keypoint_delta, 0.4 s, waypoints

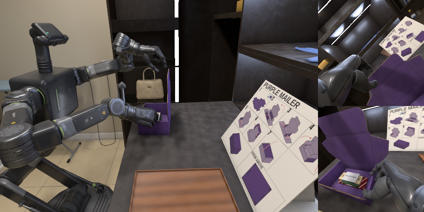R -64 403 811, 7 71 71, 100 -1 -9, 34, tips 17 13 124, 16 80 125, 6 44 74, -10 41 66, -22 39 60. L 0 195 941, 52 85 -4, -81 51 28, 18, tips 15 -24 125, 15 -70 125, 6 -44 74, -10 -40 66, -21 -39 60. Base. Camera 484, -2 39 92, 100 4 0

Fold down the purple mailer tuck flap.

R500505501495500499504500498t497500500i498501501m499500500r499500500l500500499 L512500498500501500507496497t500500500i500500501m500500500r500500500l501500500 B500500500
